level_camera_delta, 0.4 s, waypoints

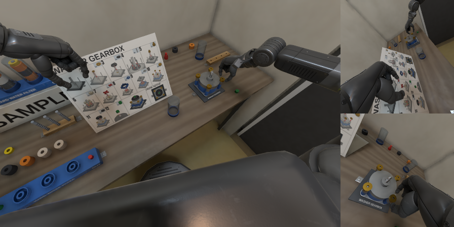R 270 463 476, 0 100 0, -42 0 91, 18, tips 15 23 124, 15 70 125, 6 44 74, -10 40 66, -22 40 59. L -261 263 260, 0 100 0, -67 0 -74, 21, tips 15 -21 125, 15 -72 126, 6 -43 74, -10 -40 66, -21 -39 60. Base. Head -12 59. Camera 566, 0 87 49, 100 -1 0

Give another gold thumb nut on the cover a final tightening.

R499514499500500500499t500500501i499501501m499500500r500500499l501500500 L500500500t500500500i500500500m500500500l500500501 B500500500
